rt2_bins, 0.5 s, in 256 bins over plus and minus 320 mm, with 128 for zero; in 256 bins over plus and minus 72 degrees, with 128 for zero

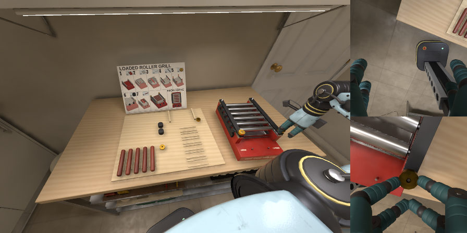R 159 -635 129, 1 0 -100, -5 -100 0, 20, tips 17 -18 130, 19 19 131, -19 5 127, -19 -5 127. L 348 338 388, 0 0 -100, 0 -100 0, 112, tips 19 66 131, 19 -66 131, -19 -66 131, -19 66 131. Base. Head -28 46. Camera 122 -40 559, 61 -33 -72, -48 -88 0

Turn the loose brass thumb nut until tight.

0 128 128 128 129 128 127 246 128 128 128 128 129 129 128 129 129 128 127 129 128 128 128 128 128 128 0 128 128 128 128 128 128 128 128 128 128 128 128 128 128 128 128 128
